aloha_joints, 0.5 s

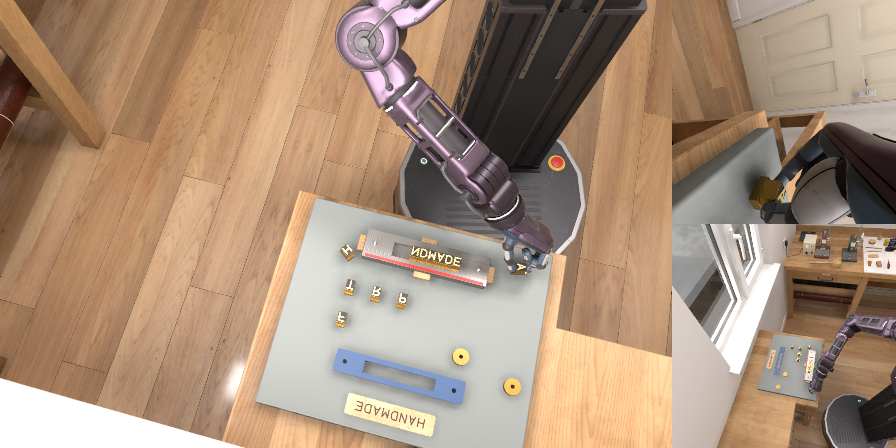R joints 23 50 -68 99 44 -18 -50, 413 -118 46, 56 -1 -83, 2 100 0, 7, tips 12 23 104, 13 50 105, 6 37 62, -8 34 55, -18 33 49. Torso joints 834. Base. Camera 722 -423 1071, -35 0 -94, -2 100 0
[0.396, 0.866, -1.187, 1.735, 0.767, -0.312, -0.872, 0.09, 0.012, 0.023, 0.104, 0.013, 0.050, 0.105, 0.006, 0.037, 0.062, -0.008, 0.034, 0.055, -0.018, 0.033, 0.049, 0.834, 0.000, 0.000, 0.000]

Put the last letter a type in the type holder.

[0.357, 0.908, -1.101, 1.846, 0.713, -0.388, -0.790, 0.00, 0.014, 0.036, 0.101, 0.015, 0.038, 0.101, 0.006, 0.037, 0.056, -0.008, 0.034, 0.051, -0.018, 0.033, 0.046, 0.834, 0.000, 0.000, 0.000]
